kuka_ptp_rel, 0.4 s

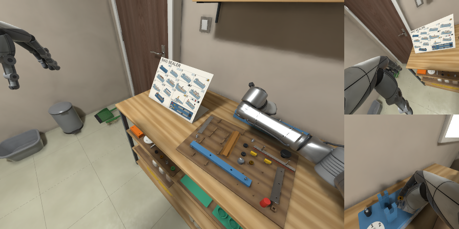R joints 47 49 -47 87 18 -100 143, 760 -452 86, 53 -10 -84, -15 -99 2, 3, tips 16 38 134, 17 66 135, 7 48 68, -11 46 60. L joints 53 112 -18 131 102 -76 48, 473 400 413, 0 0 -100, -100 0 0, 104, tips 9 10 133, 25 -112 135, 6 -113 135, -11 -113 131. Torso joints 660. Base. Camera 140 6 568, 76 5 -65, 6 -100 0

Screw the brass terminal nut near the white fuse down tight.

R: PTP_REL {A1 0.33, A2 -0.86, A3 0.12, A4 -0.93, A5 -0.32, A6 -1.16, A7 0.91}
R: GRIP(0.0)
R: SET_thumb({thumb_x -1.0, thumb_y -2.6, thumb_z 1.0})
R: SET_index({index_x -0.1, index_y 0.7, index_z 0.2})
L: PTP_REL {A1 -0.13, A2 0.28, A3 -0.17, A4 0.07, A5 0.03, A6 0.40, A7 -0.08}
